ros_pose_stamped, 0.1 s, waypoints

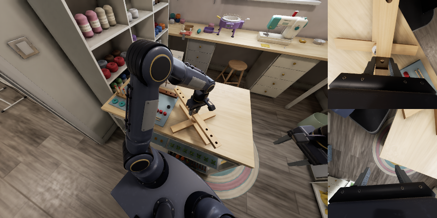R 406 -259 232, 0 0 -100, 75 66 1, 70. L 445 131 120, -1 0 -100, -87 48 1, 36. Base. Head 37 54. Camera 31 45 673, 47 36 -81, 61 -80 0
right_pose: {position: {x: 0.4060, y: -0.2592, z: 0.2324}, orientation: {x: 0.411, y: 0.911, z: 0.002, w: 0.001}}
right_gripper: {position: 0.0697}
left_pose: {position: {x: 0.4445, y: 0.1314, z: 0.1204}, orientation: {x: 0.507, y: -0.862, z: -0.002, w: 0.002}}
left_gripper: {position: 0.0358}
base: {forward: 0.0000, left: 0.0000, turn_left: 0.000}
head: {pan: 0.651, tilt: 0.936}

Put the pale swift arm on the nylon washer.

right_pose: {position: {x: 0.4067, y: -0.2590, z: 0.2326}, orientation: {x: 0.411, y: 0.911, z: 0.000, w: 0.000}}
left_pose: {position: {x: 0.4574, y: 0.1116, z: 0.1172}, orientation: {x: 0.508, y: -0.862, z: -0.002, w: 0.002}}
left_gripper: {position: 0.0000}
base: {forward: 0.0004, left: -0.0004, turn_left: 0.000}
head: {pan: 0.641, tilt: 0.935}
